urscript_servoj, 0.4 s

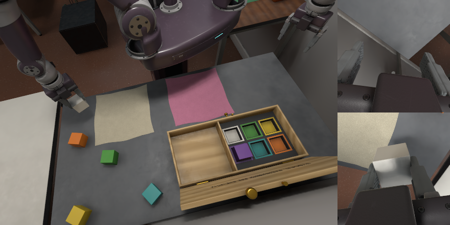R joints 103 24 33 105 -1 19 -109, -18 -516 920, -1 0 -100, 13 -99 0, 50. L joints 29 11 28 122 -1 20 -109, 302 325 978, 0 0 -100, -99 -16 0, 94. Torso joints 762. Base. Camera 530 -333 1475, -44 17 -88, 53 84 -10
servoj([1.7997, 0.4177, 0.5692, 1.8267, -0.0241, 0.3289, -1.9046]) # right
rq_move(120) # right
servoj([0.5100, 0.1863, 0.4816, 2.1317, -0.0108, 0.3417, -1.9051]) # left
rq_move(0) # left
set_torso([0.762])
set_base([0.000, 0.000, 0.0000])

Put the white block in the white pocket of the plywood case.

servoj([1.4990, 0.3466, 0.6123, 1.9284, 0.0006, 0.2553, -1.5604]) # right
rq_move(146) # right
servoj([0.5109, 0.1870, 0.4812, 2.1310, -0.0081, 0.3430, -1.9086]) # left
set_base([0.000, 0.000, -0.0002])
